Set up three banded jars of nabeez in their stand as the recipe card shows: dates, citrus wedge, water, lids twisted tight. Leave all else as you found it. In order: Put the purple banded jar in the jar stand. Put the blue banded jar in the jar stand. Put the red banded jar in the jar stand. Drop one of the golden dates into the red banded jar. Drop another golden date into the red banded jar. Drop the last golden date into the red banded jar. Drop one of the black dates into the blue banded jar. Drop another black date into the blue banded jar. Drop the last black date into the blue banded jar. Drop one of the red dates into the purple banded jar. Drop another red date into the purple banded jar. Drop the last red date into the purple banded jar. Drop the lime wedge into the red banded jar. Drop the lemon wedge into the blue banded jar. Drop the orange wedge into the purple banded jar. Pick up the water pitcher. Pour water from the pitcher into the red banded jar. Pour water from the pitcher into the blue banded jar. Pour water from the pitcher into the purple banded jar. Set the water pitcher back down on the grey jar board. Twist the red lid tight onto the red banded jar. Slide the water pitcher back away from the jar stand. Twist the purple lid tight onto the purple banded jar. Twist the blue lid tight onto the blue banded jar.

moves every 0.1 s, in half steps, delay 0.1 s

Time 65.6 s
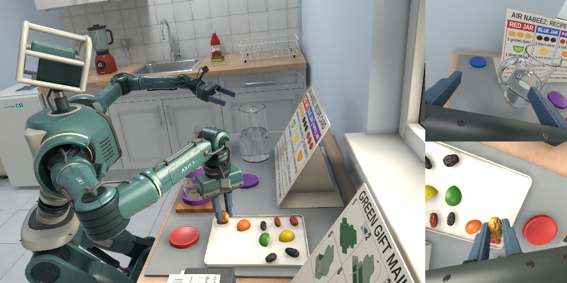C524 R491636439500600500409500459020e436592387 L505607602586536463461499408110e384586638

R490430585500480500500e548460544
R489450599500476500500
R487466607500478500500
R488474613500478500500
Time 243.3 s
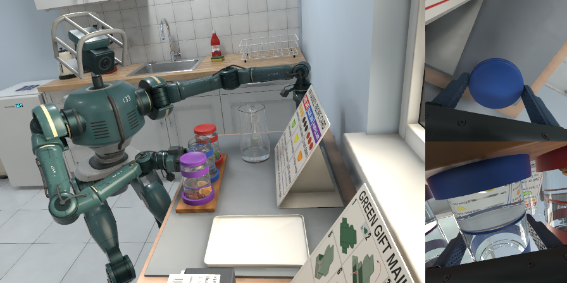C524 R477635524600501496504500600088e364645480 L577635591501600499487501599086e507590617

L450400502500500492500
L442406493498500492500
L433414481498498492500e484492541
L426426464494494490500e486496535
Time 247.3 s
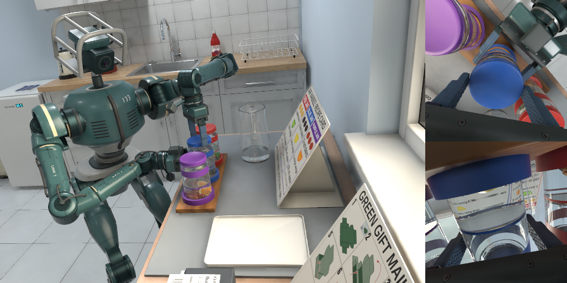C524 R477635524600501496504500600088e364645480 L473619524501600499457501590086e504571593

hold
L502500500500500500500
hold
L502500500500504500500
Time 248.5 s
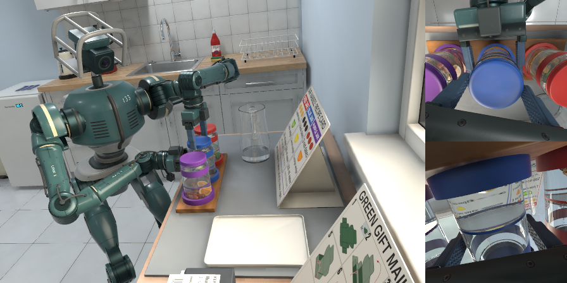C524 R477635524600501495505500600088e364645480 L473620524500600500545500589086e505576592

L500506498500598500500
L500506498500592500500
L500506498500586500500
L498504500500574500500
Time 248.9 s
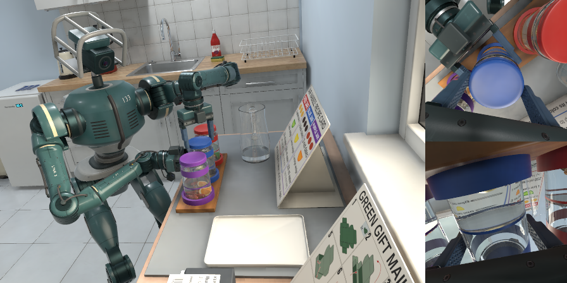C524 R477635524600501494506500600088e365645481 L473620524501600500589499545086e506579591

L498504502500564500500
L498504502500552500500
L498504502500542500500
L498504500500530500500
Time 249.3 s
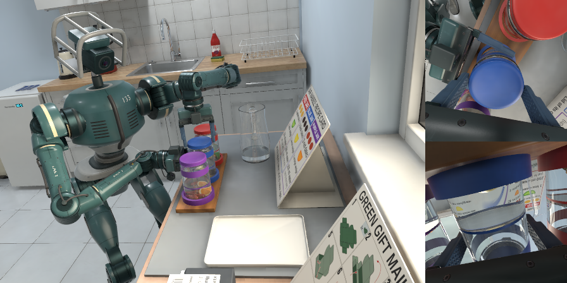C524 R477635524600501492508500600087e365646482 L473620524501600500600499508087e506581590

hold
hold
R500500502500494500516 L498504500502506500518
hold
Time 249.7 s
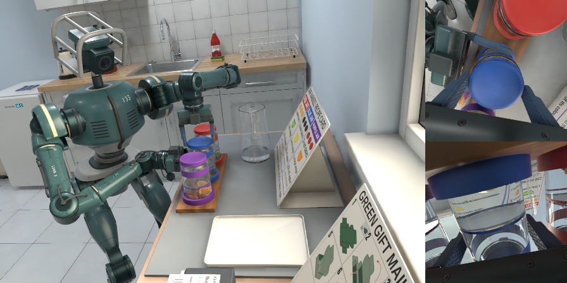C524 R477635524600501493507500600087e365645481 L473621524501600500600499503086e506581590

hold
hold
L500498500
L500486500
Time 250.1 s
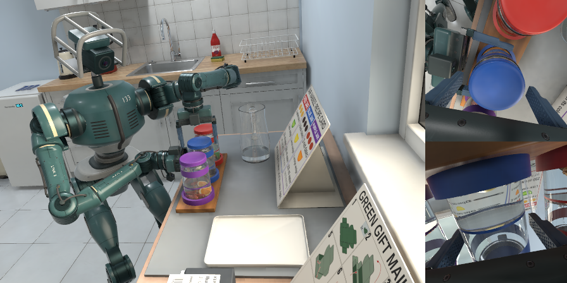C524 R477635524600501496504500600103e364645480 L473621524501600501600499500104e506582590

L500468500
R496488500 L504444506
R490474500 L511424513498498498500
R480448501 L528420531487482489500
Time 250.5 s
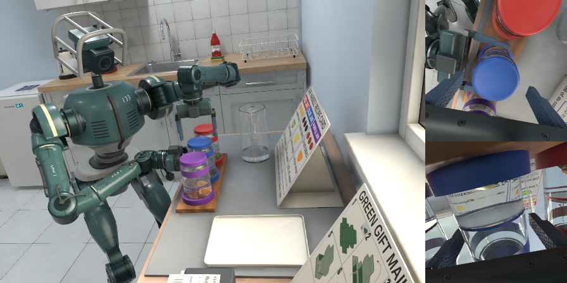C524 R477633524600501496504500600103e364644480 L474613525501600501600499500104e505579590

R472426499 L544430548477462479500e498466576
R466410500 L557442561473452473500e495466600
R464404500 L561450569471450473500e493484602
R459408488500502500500 L561454569473452473500e494502590
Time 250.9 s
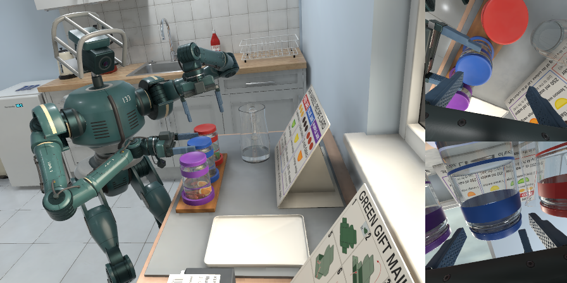C524 R470617524600501496504500600103e365637475 L483598535518598487595487528104e505572603

R454418470500504500500 L559456567475454473500e492508576
R451438440500510500500 L549464554479464479500
R452462418500514500500 L534474538485474485500
R453482404500518500500 L519486521494486492500
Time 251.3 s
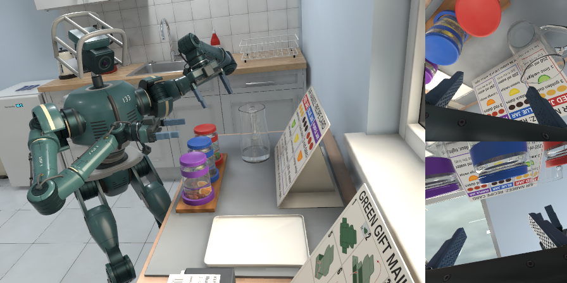C524 R461602516600501491509500600103e362625467 L495590548538590478579480557104e503574620

R453494398500518500500
R455498398500518498500
R455500398500518498500 L500500500500500500500
R455498402500518500500 L500500500
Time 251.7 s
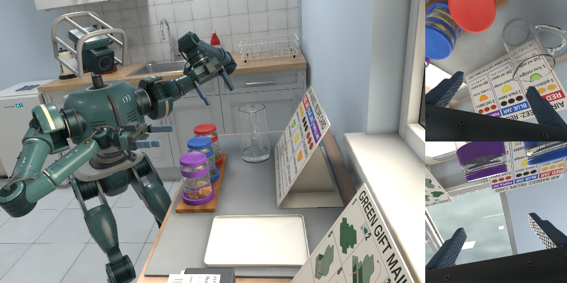C524 R451600495598500478522500598103e343621462 L496589550541588478577479561104e503575623

R457498408500516500500
R468498427500512500500
R477500447500510500500
R489498473
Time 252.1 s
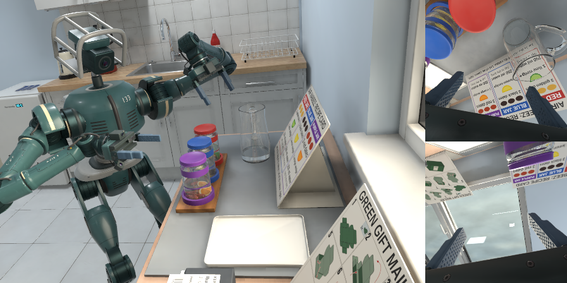C524 R443600477595500469531500595103e327618462 L496589550542588478576480561104e503575623

R496500490
hold
hold
hold
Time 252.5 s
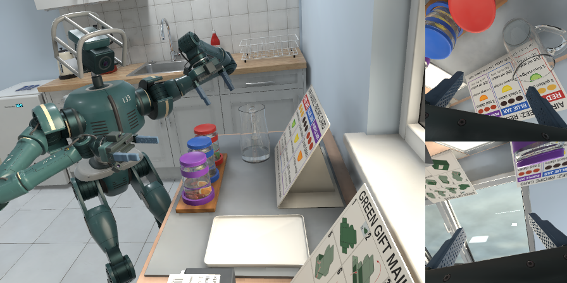C524 R442600475594500467533500594103e324617462 L496589550541588478576479561104e503575623

hold
hold
hold
hold
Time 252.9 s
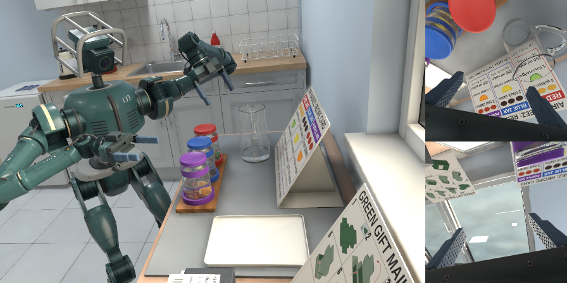C524 R442600475594500467533500594103e324617462 L496589550541588478576479561104e503575623

hold
hold
hold
hold
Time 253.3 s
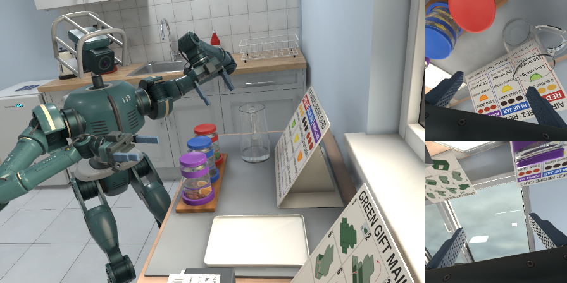C524 R442600475594500467533500594103e324617462 L496589550541588478576479561104e503575623

hold
hold
hold
hold
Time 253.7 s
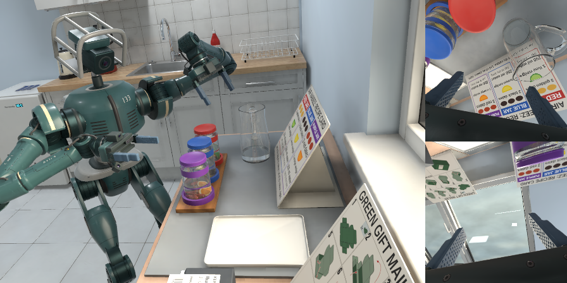C524 R442600475594500467533500594103e324617462 L496589550541588478576479561104e503575623

done
